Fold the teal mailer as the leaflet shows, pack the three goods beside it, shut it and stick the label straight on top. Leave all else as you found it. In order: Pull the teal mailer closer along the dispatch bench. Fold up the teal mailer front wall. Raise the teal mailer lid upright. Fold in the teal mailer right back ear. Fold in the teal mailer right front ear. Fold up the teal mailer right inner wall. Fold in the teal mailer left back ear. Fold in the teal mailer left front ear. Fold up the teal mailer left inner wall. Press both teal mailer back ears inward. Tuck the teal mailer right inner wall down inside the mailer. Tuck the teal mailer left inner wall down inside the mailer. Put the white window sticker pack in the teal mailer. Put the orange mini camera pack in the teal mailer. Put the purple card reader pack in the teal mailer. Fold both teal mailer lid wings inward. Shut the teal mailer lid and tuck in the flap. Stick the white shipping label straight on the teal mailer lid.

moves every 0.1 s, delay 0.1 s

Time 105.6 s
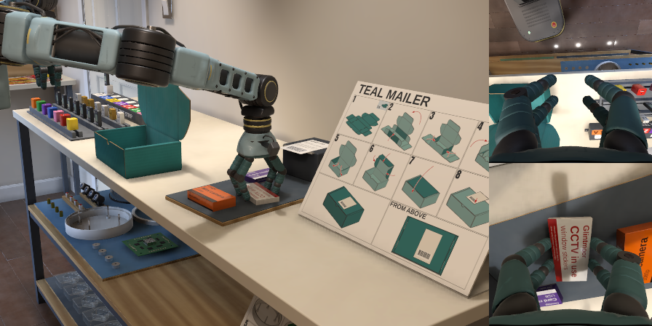C516 R505608569500600500409500459050t518467631i519533631m481534631r481468631e456530514 L365563667500600500451500587039t518528631i519472631m481473631r481528631e294531686

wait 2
R498484501
R497468503
R493454507500499500500
R487451512
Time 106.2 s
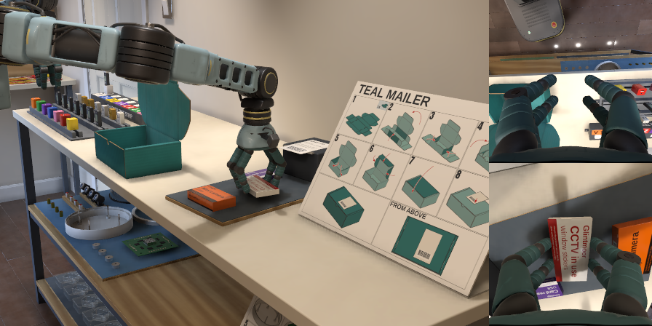C516 R505600570500600500409500459050t518467631i519533631m481534631r481468631e456528512 L365563667500600500451500587039t518528631i519472631m481473631r481528631e294531686

R477457517500498500500
R466467521500498500500
R454480524
R446489526500498501500
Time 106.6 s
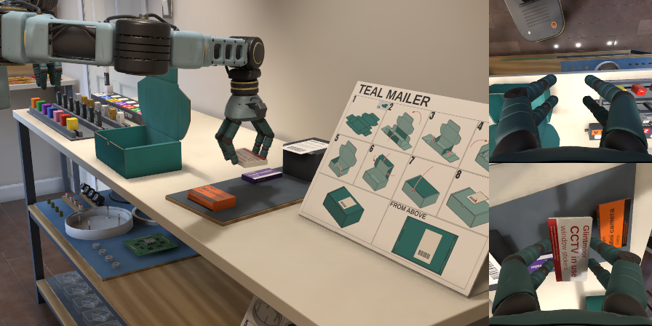C516 R495588576501600500410501457050t518467631i519533631m481534631r481468631e455525510 L365563667500600500451500587039t518528631i519472631m481473631r481528631e294531686

R441496527500498501500e502497504
R438498527500498501500
R437499528500498501500
R437499528500498501500
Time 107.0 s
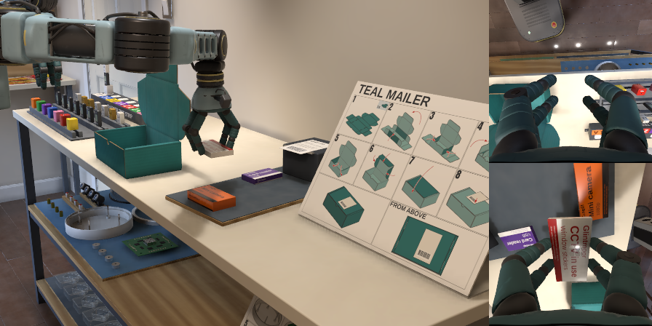C516 R475587586501600500411501455050t518467631i519533631m481534631r481468631e456524511 L365563667500600500451500587039t518528631i519472631m481473631r481528631e294531686

R439500529500498501500
R441500531500498501500
R446500537500498501500
R452500543500498501500e508502549
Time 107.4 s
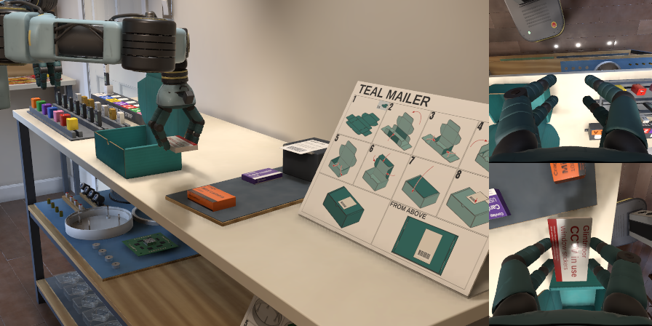C516 R455587596501600500412501453050t518467631i519533631m481534631r481468631e458525520 L365563667500600500451500587039t518528631i519472631m481473631r481528631e294531686

R458500550500498501500e506502557
R461501554501498501500e502500562
R463501555501498501500
R464501556501498500500
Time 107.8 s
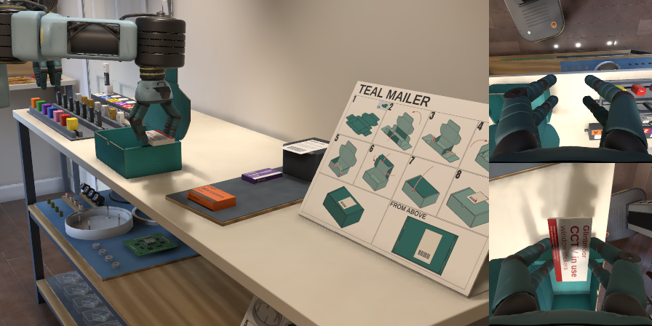C516 R442587614500600499413500451050t518467631i519533631m481534631r481468631e459526540 L365564667500600500451500587039t518528631i519472631m481473631r481528631e294531686

R465500555501498500500
R466502555501498500500
R470509550
R475518543501499500500
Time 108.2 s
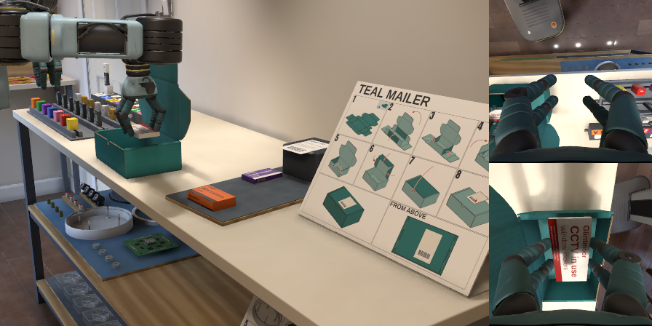C516 R430588633500600499414500449050t518467631i519533631m481534631r481468631e454527561 L364563667500600500451500587039t518528631i519472631m481473631r481528631e294531686

R482529530501499500500
R490538519
R495544509
R499545503
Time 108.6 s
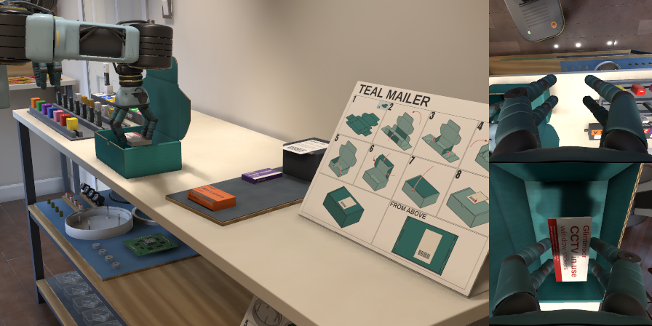C516 R425599642500600499415500448050t518467631i519533631m481534631r481468631e449533570 L364564667500600500451500587039t518528631i519472631m481473631r481528631e294531686

R500537500
R501526498
R501513498
R501505498
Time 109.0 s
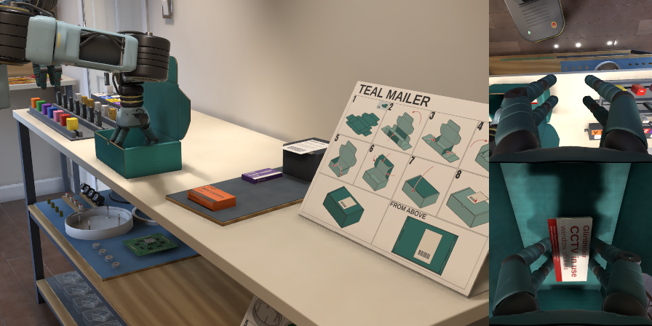C516 R426610642500600500415500448050t518467631i519533631m481534631r481468631e447538571 L364564667500600500451500587039t518528631i519472631m481473631r481528631e294531686

hold
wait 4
R500500498
R501500498
hold
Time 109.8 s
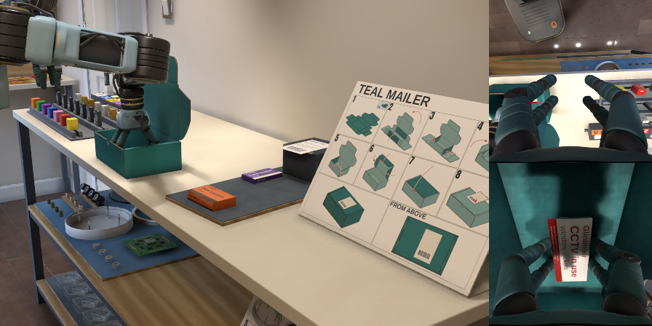C516 R426610642500600500414500448050t518467631i519533631m481534631r481468631e448538571 L364564667500600500451500587039t518528631i519472631m481473631r481528631e294531686

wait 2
Rt500507499i500488498m500489498r500511498
Rt500502500i500496500m500496500r500504500
Rt500499500i500501500m500501500r500499500
Rt500497500i500503500m500503500r500497500
Rt500495500i500505500m500505500r500495500
Rt500494500i500506500m500506500r500494500
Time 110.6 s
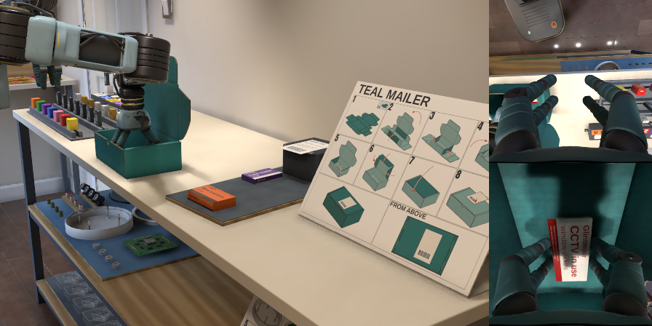C516 R426610642500600500414500448056t518464631i519536631m481537631r481465631e448538571 L364564667500600500451500587039t518528631i519472631m481473631r481528631e294531686

Rt500496500m500503500
Ri500503500r500497500
R500497499i500500499r500499500
R500482498i500499500
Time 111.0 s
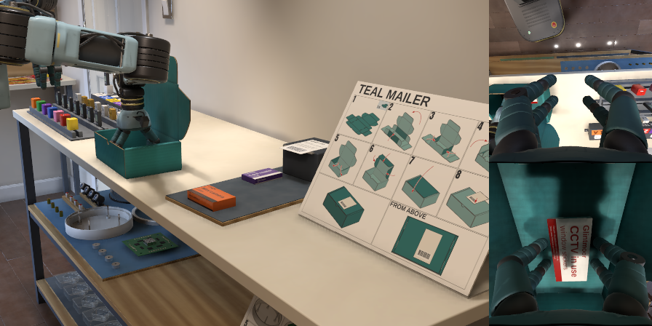C516 R426610642500600500415500448064t518460631i519540631m481540631r481460631e448538571 L364564667500600500451500587039t518528631i519472631m481473631r481528631e294531686

R500465496
R502452491
R505449485500499500500t500495500i500505500m500505500r500495500
R510454475
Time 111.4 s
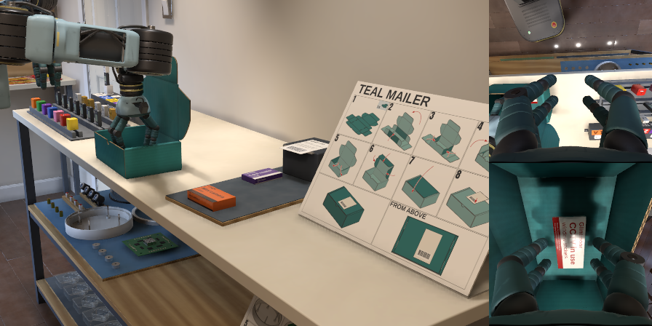C516 R426597640500600500415501448065t518459631i519540631m481540631r481460631e451532568 L364564667500600500451500587039t518528631i519472631m481473631r481528631e294531686

R516463466500498500500
R523475456
R529485449499498501500
R533491445499498501500
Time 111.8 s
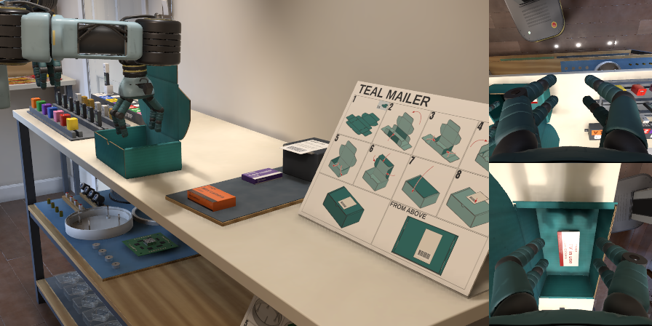C516 R433587627501600501416501446073t518455631i519544631m481544631r481456631e457527554 L364564667500600500451500587039t518528631i519472631m481473631r481528631e294531686

R534494444e511491441
R534494444499498500500e506492442
R534495444
R534495444499498500500
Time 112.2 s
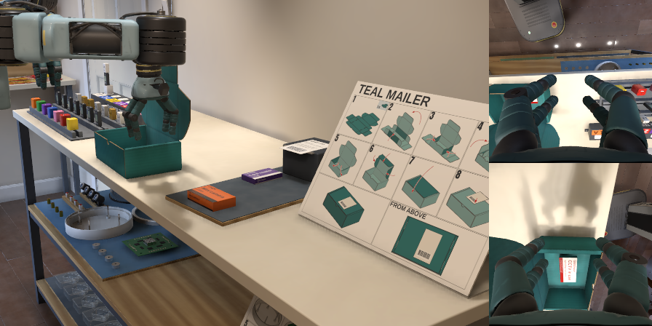C516 R445585609500600501417500444073t518455631i519544631m481545631r481456631e460525533 L365563667500600500451500587039t518528631i519472631m481473631r481528631e294531686

R535497444499498500500
R536498445
R537499446499498500500
R538500447
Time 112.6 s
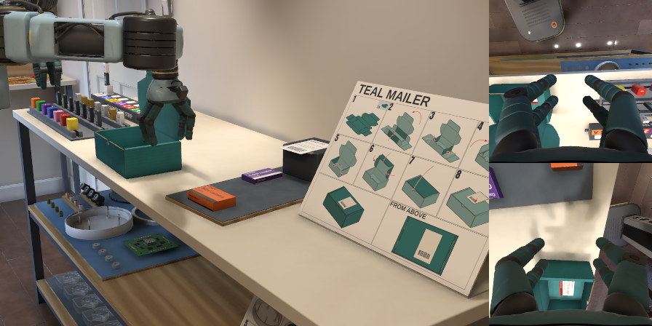C516 R457584590500600501418500443073t518455631i519544631m481545631r481456631e456524513 L365563667500600500451500587039t518528631i519472631m481473631r481528631e294531686

R538500448499498499500
R538501448
R538501448499498499500
R539501448
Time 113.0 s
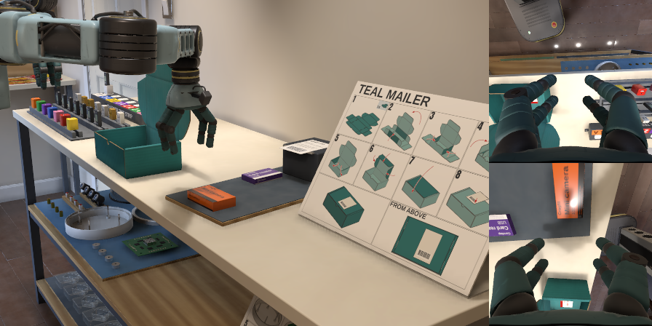C516 R471584572500600500419500441073t518455631i519544631m481545631r481456631e449524499 L365563667500600500451500587039t518528631i519472631m481473631r481528631e294531686

R536500451500498500500
R525500465
R512500481
hold
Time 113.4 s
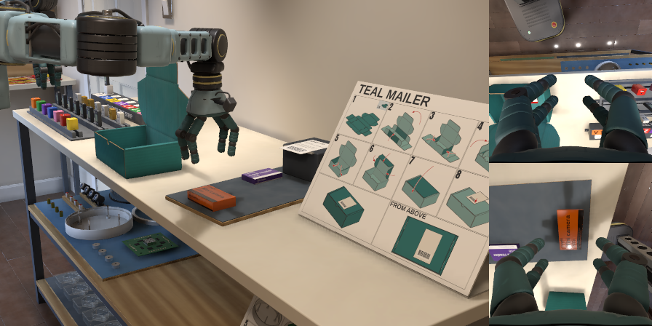C516 R480584559499600501420500440073t518455631i519544631m481545631r481456631e444523492 L365563666500600500451500587039t518528631i519472631m481473631r481528631e294531686

hold
hold
hold
R499499500
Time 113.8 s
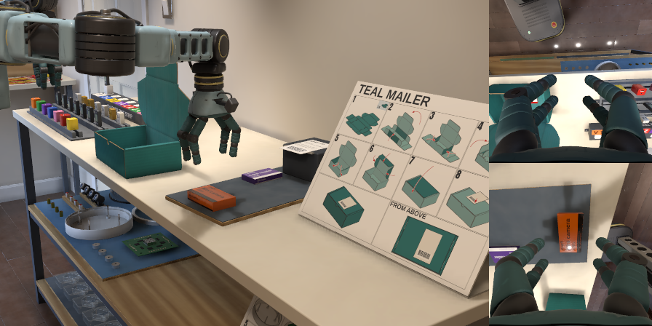C516 R481584559500600500420500440073t518455631i519544631m481545631r481456631e444523491 L365563667500600500451500587039t518528631i519472631m481473631r481528631e294531686

R499499501
hold
R498499501
hold
hold
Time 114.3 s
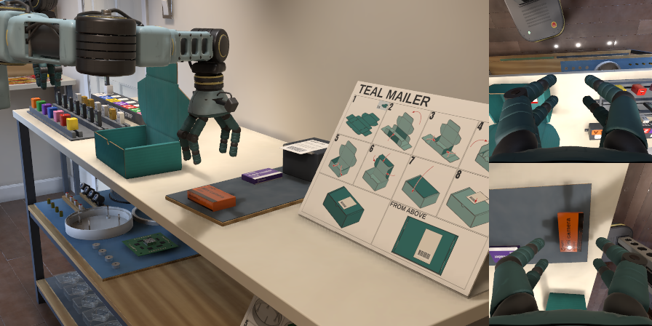C516 R480584559500600500420500440073t518455631i519544631m481545631r481456631e445523492 L365563667500600500451500587039t518528631i519472631m481473631r481528631e294531686

hold
R499517500
R500534500
R500547500
R500547500
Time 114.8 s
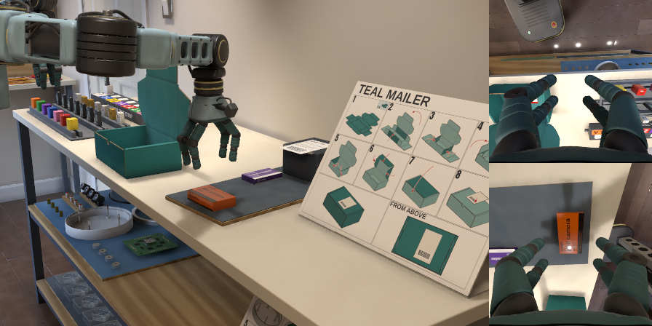C516 R481591560500600500420500440073t518455631i519544631m481545631r481456631e445524493 L365563667500600500451500587039t518528631i519472631m481473631r481528631e294531686

R500543500
R499537499
R499524499
hold
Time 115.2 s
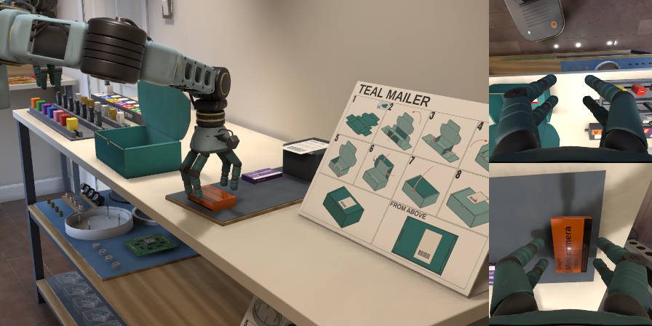C516 R481606560499600500420500440073t518455631i519544631m481545631r481456631e447526495 L365563667500600500451500587039t518528631i519472631m481473631r481528631e294531686

hold
Rt500505500i500495500m500495500r500505500
hold
Rt500505500i500495500
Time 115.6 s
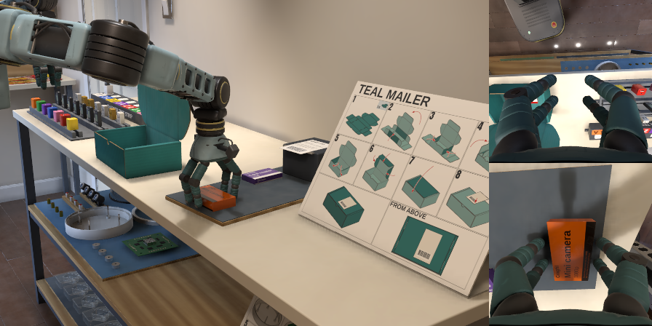C516 R481608559500600500420500440069t518457631i519543631m481543631r481457631e447527495 L365563667500600500451500587039t518528631i519472631m481473631r481528631e294531686

Rt500505500i500495500m500495500r500505500
Rt500505500i500495500m500495500r500505500
Rt500505500i500495500m500495500r500505500
Rt500505500i500495500m500495500r500505500
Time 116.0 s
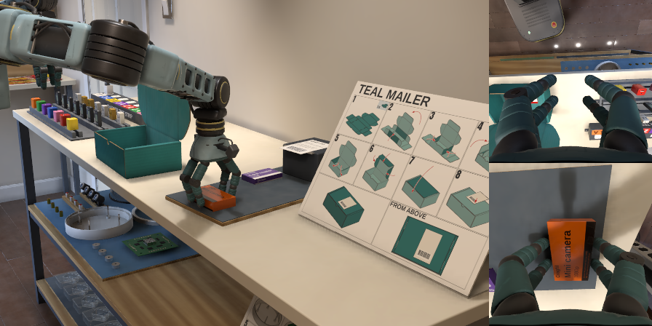C516 R481608559500600500420500440058t518463631i519537631m481538631r481463631e447527495 L365563667500600500451500587039t518528631i519472631m481473631r481528631e294531686

Rt500501500i500499500m500495500r500505500
Rt500501500i500498500m500498500r500501500
Rt500505499i500492499m500493499r500507499
Rt500509499i500486498m500487498r500513498
Rt500511498i500483497m500484497r500516497
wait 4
R498484501
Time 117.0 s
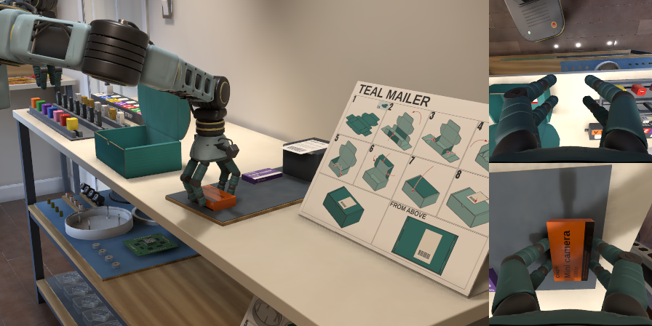C516 R481608560500600500420500440052t518466631i519535631m481535631r481466631e447527495 L365563667500600500451500587039t518528631i519472631m481473631r481528631e294531686

R497467504
R493453509
R488449515500501500500
R480456525
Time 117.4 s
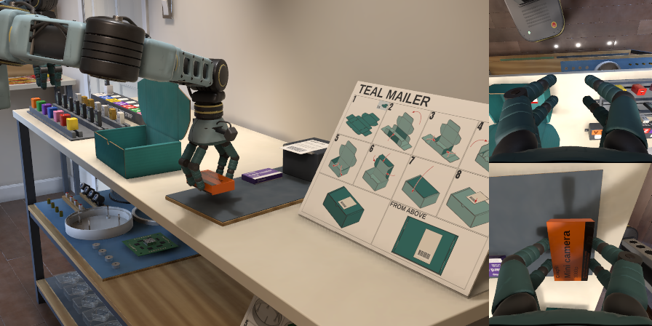C516 R479595562500600501420501440052t518467631i519535631m481535631r481466631e446525494 L365563667500600500451500587039t518528631i519472631m481473631r481528631e294531686

R473466534499502500500e512496517
R466480544499502500500e518498526
R461490549500502500500e521498535
R458496552500502500500
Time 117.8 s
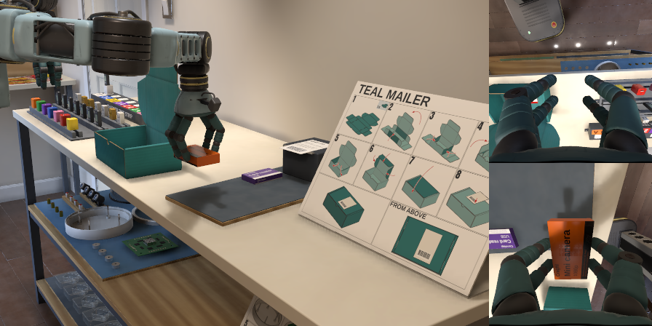C516 R469586576501600500419500442052t518467631i519535631m481535631r481466631e451524502 L365564667500600500451500587039t518528631i519472631m481473631r481528631e294531686

R457497553
R457498554500502501500
R457499555501502501500
R459500556501502501500
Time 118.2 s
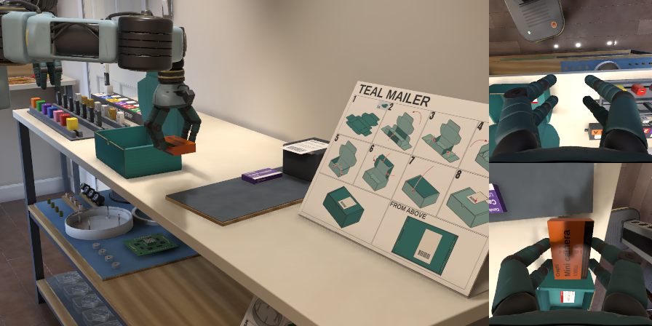C516 R455586594500600499417500444052t518467631i519535631m481535631r481466631e458525518 L365563667500600500451500587039t518528631i519472631m481473631r481528631e294531686

R461500557501502500500
R463500557e503500565
R463500558501502500500
R463500558
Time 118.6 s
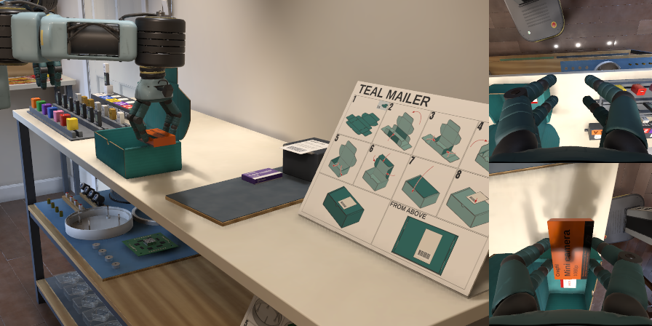C516 R442586614501600499416500446052t518467631i519535631m481535631r481466631e459525540 L365563667500600500451500587039t518528631i519472631m481473631r481528631e294531686

R464501558501502501500
R466504556501502500500
R469509551
R475520541
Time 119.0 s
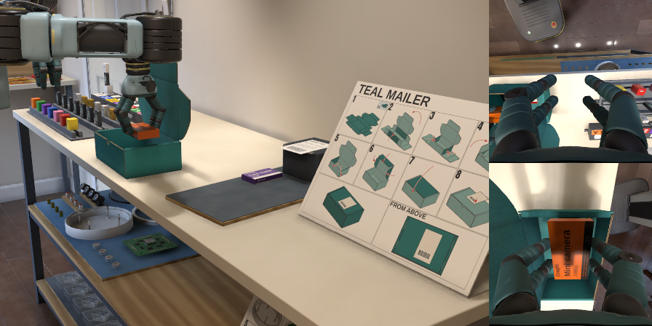C516 R430587634500600499415500447052t518467631i519535631m481535631r481466631e454527562 L364563667500600500451500587039t518528631i519472631m481473631r481528631e294531686

R483531530
R491540518
R497544509
R500537502
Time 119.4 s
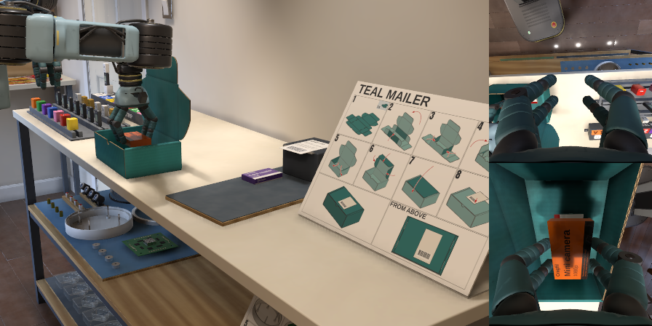C516 R425599642500600499415500448052t518467631i519535631m481535631r481466631e449532571 L364564667500600500451500587039t518528631i519472631m481473631r481528631e294531686

R501527499501501500500
R501514498
hold
R500501498501500500500
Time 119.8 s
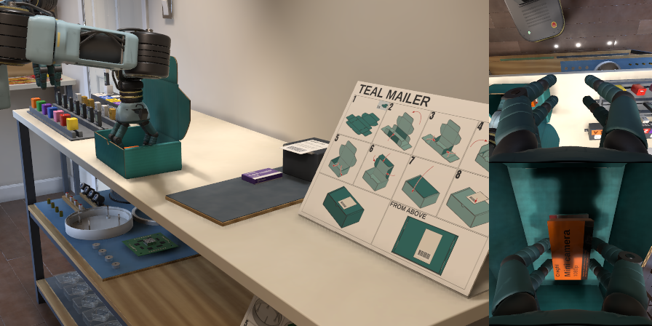C516 R425606643500600500414500448052t518467631i519535631m481535631r481466631e448535571 L364563667500600500451500587039t518528631i519472631m481473631r481528631e294531686

hold
hold
R500499499
hold
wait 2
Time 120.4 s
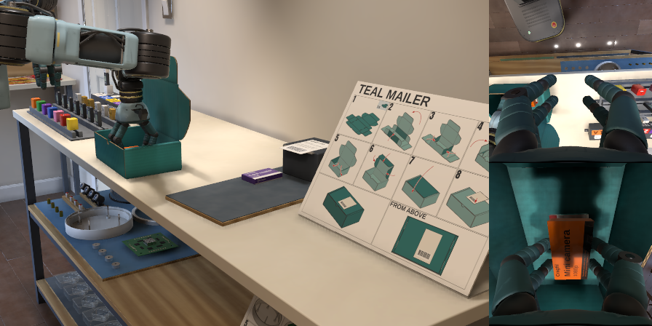C516 R425606643500600500415500448052t518466631i519535631m481535631r481466631e448535571 L364563667500600500451500587039t518528631i519472631m481473631r481528631e294531686

R500500499t500508499i500487498m500487498r500512498
Rt500503500i500494500m500495500r500505500
Rt500499500i500501500m500501500r500499500
Rt500497500i500503500m500503500r500497500
Rt500496500i500505500m500504500r500496500
Rt500494500i500505500m500505500r500494500
hold
Rt500498500i500502500m500502500r500497500
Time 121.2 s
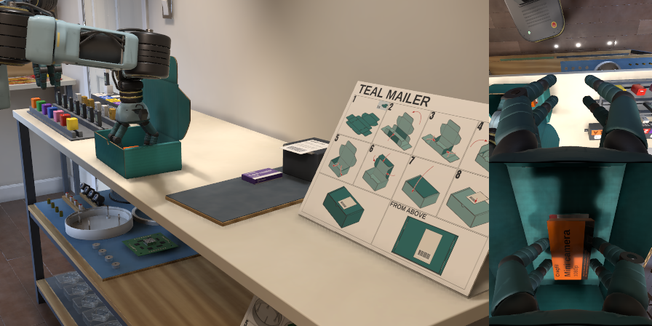C516 R425606643500600500414500448063t518461631i519540631m481539631r481461631e448536571 L364564667500600500451500587039t518528631i519472631m481473631r481528631e294531686

R500498498
R501485497500501500500
R502469495500502500500
R504457488500506500500
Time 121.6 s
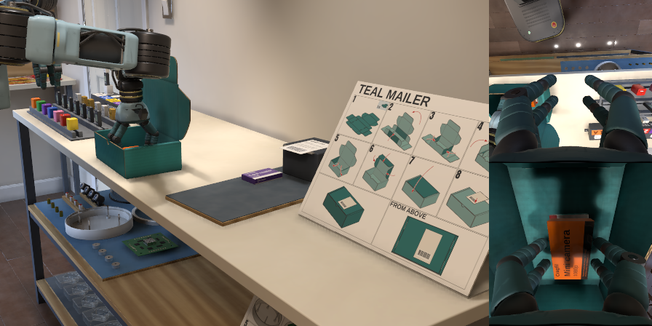C516 R426604642500600500414500449065t518460631i519541631m481541631r481459631e449534570 L364564667500600500451500587039t518528631i519472631m481473631r481528631e294531686

R508454479500511500500t500499500i500501500m500501500r500499500
R515461467500517500500
R523471456500521501500
R529482448499524501500
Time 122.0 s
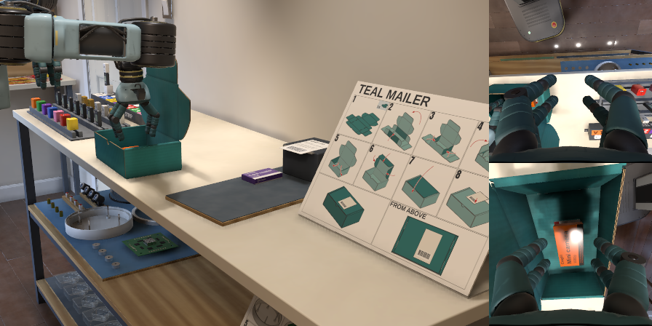C516 R429589635501600501408501461066t518459631i519541631m481541631r481459631e455528560 L364564667500600500451500587039t518528631i519472631m481473631r481528631e294531686

R533489443499525501500
R535493441499525500500
R536495441499525500500
R537495442499525500500
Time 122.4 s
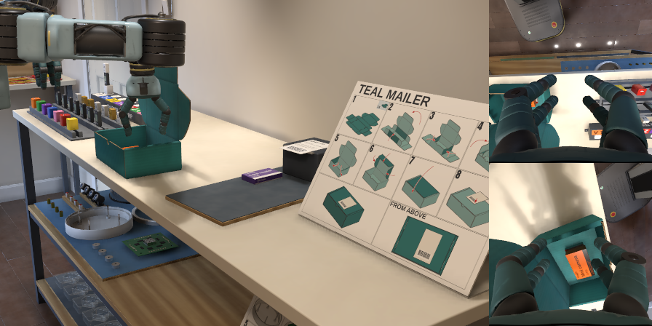C516 R440585617500600501401500489067t518459631i519542631m481541631r481459631e460526539 L365563667500600500451500587039t518528631i519472631m481473631r481528631e294531686

R539495446499525500500
R544496457499525500500
R550497470499525500500
R557499485499526500500e498497487
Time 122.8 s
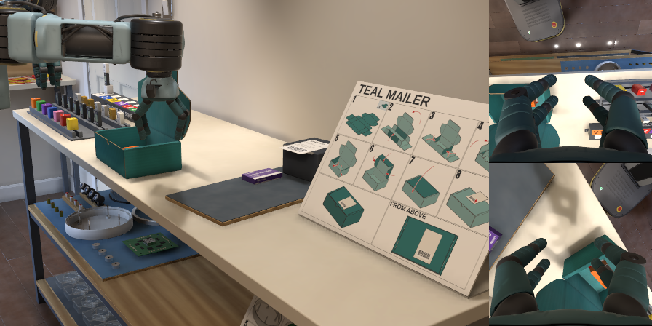C516 R454584600500600501402500518067t518459631i519542631m481541631r481459631e458526522 L365563667500600500451500587039t518528631i519472631m481473631r481528631e294531686

R563500496499526500500e501496504
R566500503500525500500
R567499505500525499500
R567500506500525499500
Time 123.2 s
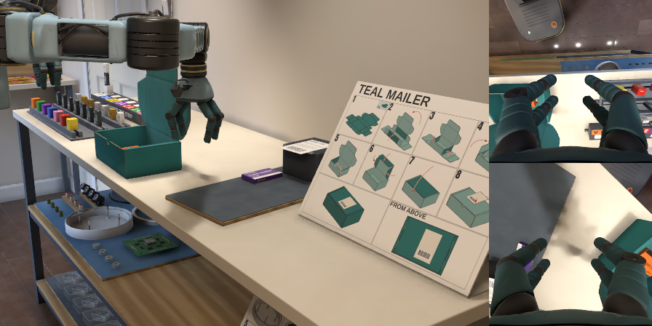C516 R475584598499600500412499547067t518459631i519542631m481541631r481459631e459525524 L365563667500600500451500587039t518528631i519472631m481473631r481528631e294531686

R567500505500525499500
R567501506500525499500
R566501506500524498500
R549501504500518498500
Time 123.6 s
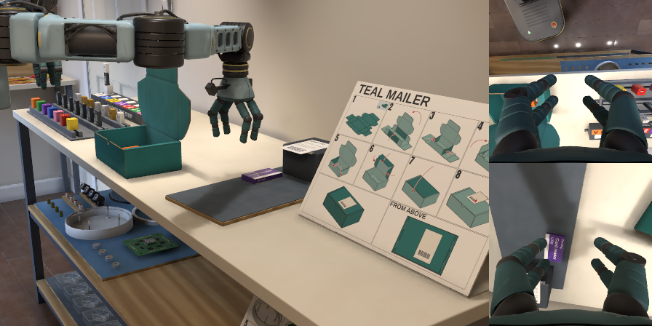C516 R499584600498600500429499571067t518459631i519542631m481541631r481459631e460525537 L365563667500600500451500587039t518528631i519472631m481473631r481528631e294531686

R526501502500510498500
R508500500500504498500
hold
hold
